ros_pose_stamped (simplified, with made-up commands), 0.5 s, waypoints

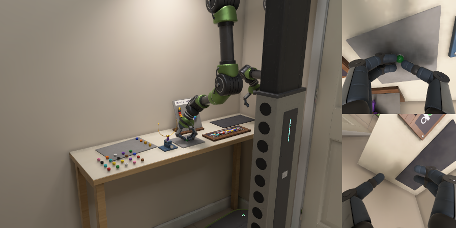R 276 -339 937, 7 -4 -100, 79 61 3, 60, tips 0 -39 137, 12 38 139, -12 38 139. L 346 192 811, 8 -11 -99, 48 88 -6, 7, tips 0 13 129, 12 -12 131, -12 -11 130. Base. Camera -921 1343 1487, 74 -61 -29, -63 -77 -1
right_pose: {position: {x: 0.2760, y: -0.3394, z: 0.9368}, orientation: {x: 0.439, y: 0.898, z: -0.004, w: 0.039}}
right_gripper: {position: 0.0599}
right_thumb: {thumb_x: 0.0000, thumb_y: -0.0392, thumb_z: 0.1374}
right_index: {index_x: 0.0115, index_y: 0.0378, index_z: 0.1388}
right_middle: {middle_x: -0.0115, middle_y: 0.0378, middle_z: 0.1386}
left_pose: {position: {x: 0.3464, y: 0.1915, z: 0.8112}, orientation: {x: 0.246, y: 0.967, z: -0.044, w: 0.055}}
left_gripper: {position: 0.0074}
left_thumb: {thumb_x: 0.0000, thumb_y: 0.0128, thumb_z: 0.1291}
left_index: {index_x: 0.0115, index_y: -0.0123, index_z: 0.1307}
left_middle: {middle_x: -0.0115, middle_y: -0.0111, middle_z: 0.1304}
base: {forward: 0.0000, left: 0.0000, turn_left: 0.000}

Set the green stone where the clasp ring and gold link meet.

right_pose: {position: {x: 0.2760, y: -0.3399, z: 0.9369}, orientation: {x: 0.441, y: 0.896, z: -0.003, w: 0.039}}
right_gripper: {position: 0.0598}
right_thumb: {thumb_x: 0.0000, thumb_y: -0.0391, thumb_z: 0.1374}
right_index: {index_x: 0.0115, index_y: 0.0377, index_z: 0.1389}
right_middle: {middle_x: -0.0115, middle_y: 0.0375, middle_z: 0.1386}
left_pose: {position: {x: 0.3464, y: 0.1915, z: 0.8110}, orientation: {x: 0.238, y: 0.969, z: -0.044, w: 0.054}}
left_gripper: {position: 0.0030}
left_thumb: {thumb_x: 0.0000, thumb_y: 0.0104, thumb_z: 0.1279}
left_index: {index_x: 0.0115, index_y: -0.0091, index_z: 0.1296}
left_middle: {middle_x: -0.0115, middle_y: -0.0092, middle_z: 0.1299}
base: {forward: -0.0003, left: 0.0004, turn_left: 0.000}
